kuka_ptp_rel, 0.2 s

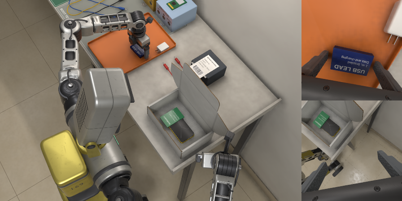R joints 110 70 -79 117 113 -88 -6, 388 -226 249, 22 36 -91, 84 -54 0, 110. L joints 86 74 -94 86 89 -82 23, 436 460 18, 0 0 -100, 19 -98 0, 100. Torso joints 383. Base. Camera -2 -502 1450, 22 42 -88, 88 -47 0

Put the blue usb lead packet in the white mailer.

L: PTP_REL {A1 -0.07, A2 -0.06, A3 -0.02, A4 -0.06, A5 0.01, A6 0.05, A7 -0.03}
L: GRIP(77.5)
